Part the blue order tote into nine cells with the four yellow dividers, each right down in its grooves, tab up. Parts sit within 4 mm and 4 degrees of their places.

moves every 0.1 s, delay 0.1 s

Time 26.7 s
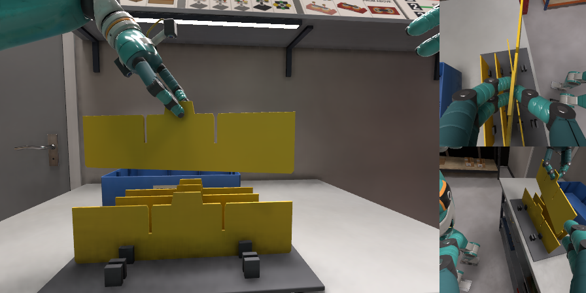C504 R548478282418552524515479597126t500425646i512574647m488574647e622499220 L482490337559581498489506401000t500507644i512493646m488493646e395479300

B502540464
B502540464
B502539464
B502539464
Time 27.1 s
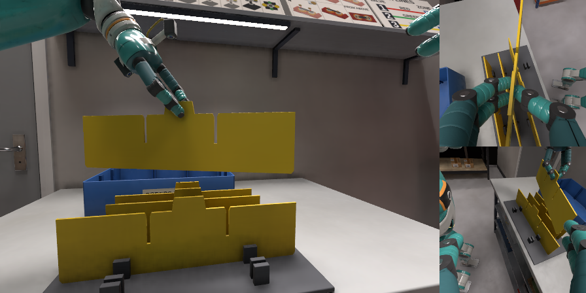C504 R548478282418552524515479597126t500425646i512574647m488574647e622499220 L482490337559581498489506401000t500507644i512493646m488493646e395479300

B502539465
B502538465
B502537466
B502535468
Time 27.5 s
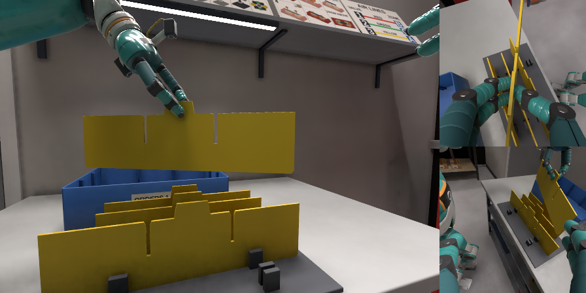C504 R548478282418552524515479597126t500425646i512574647m488574647e622499220 L482490337559581498489506401000t500507644i512493646m488493646e395479300

B502533469
B502532471
B502530472
B501528475
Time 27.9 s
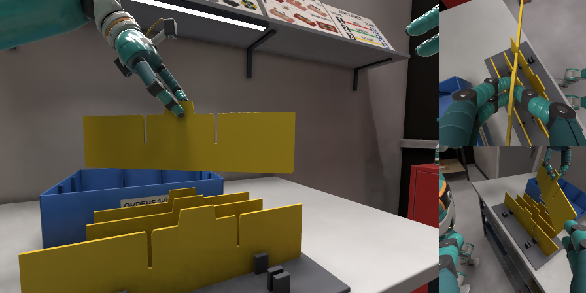C504 R548478282418552524515479597126t500425646i512574647m488574647e622499221 L482490337559581498489506401000t500507644i512493646m488493646e395479299

B501525477
B501523479
B501520481
B501518484
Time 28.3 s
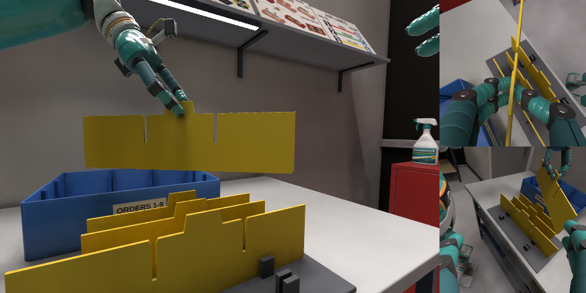C504 R548478282418552524515479597126t500425646i512574647m488574647e623499221 L482490337559581498489506401000t500507644i512493646m488493646e395479299

B500515487
B500512489
B500508492
B500505495
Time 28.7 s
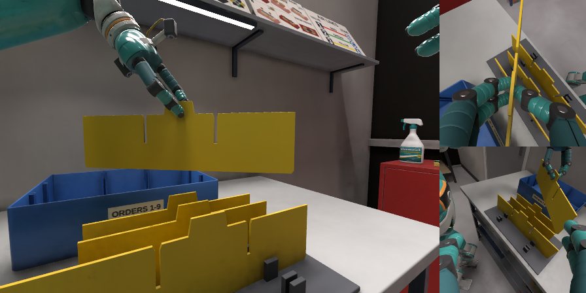C504 R548478282418552524515479597126t500425646i512574647m488574647e624499221 L482490337559581498489506401000t500507644i512493646m488493646e395479298

hold
hold
hold
L494500507500498500500
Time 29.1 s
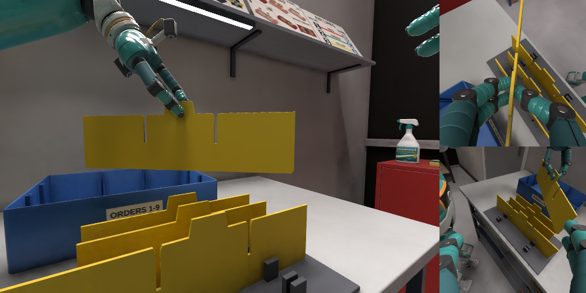C504 R548478282418552524515479597126t500425646i512574647m488574647e624499221 L482490337559581498489506401000t500507644i512493646m488493646e395479298

L487501515500495500500
L479502522500492501500
L475503528500490501500
L471503533500488501500
